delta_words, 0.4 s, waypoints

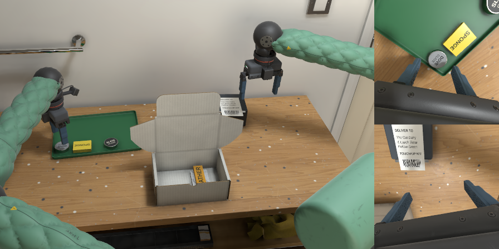R 263 766 1160, 0 100 0, 96 0 29, 110. L -397 888 1062, 0 100 0, 62 0 -79, 65. Base. Camera 952, 2 62 79, 100 -3 0

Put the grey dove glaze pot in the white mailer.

R right 0 tipaway 0 L down 47
